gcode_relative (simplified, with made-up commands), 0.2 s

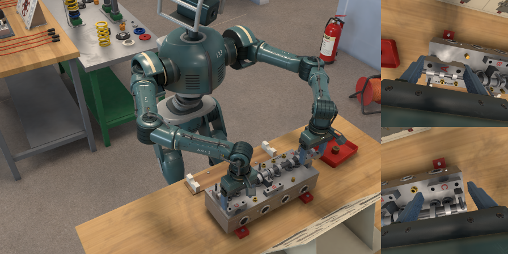R 576 -157 158, 0 0 -100, 1 -100 0, 90. L 576 162 197, 0 0 -100, -3 -100 0, 75. Base. Camera 1218 -687 1162, -67 37 -64, 50 87 -2

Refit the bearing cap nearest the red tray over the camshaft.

T2 G91 G1 X-4.4 Y1.4 Z9.3 A0.1 B-0.1 C-8.1 S64.9
